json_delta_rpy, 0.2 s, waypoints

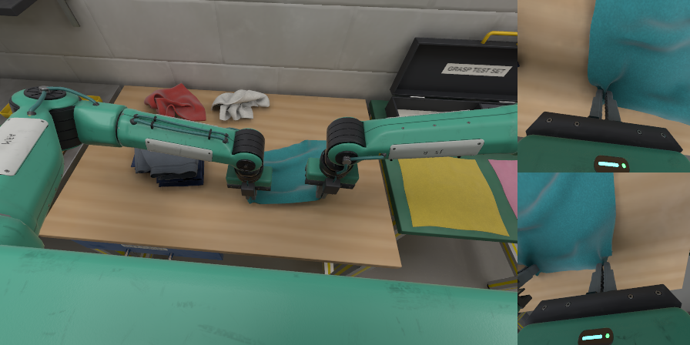R 439 -132 869, 0 1 -100, -4 -100 -1, 3. L 445 56 816, 0 0 -100, 0 -100 0, 6. Base. Head 5 57. Camera 124 6 1438, 54 5 -84, 9 -100 0

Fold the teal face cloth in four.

{"right": {"position": {"x": -0.6, "y": 0.2, "z": 0.0}, "rotation": {"roll": -0.1, "pitch": -0.4, "yaw": 0.1}, "grip": 0.00}, "left": {"position": {"x": 0.5, "y": -3.2, "z": -2.4}, "rotation": {"roll": 0.2, "pitch": 0.3, "yaw": 0.1}}, "base": {"forward": 0.3, "left": -0.3, "turn_left": 0.0}}
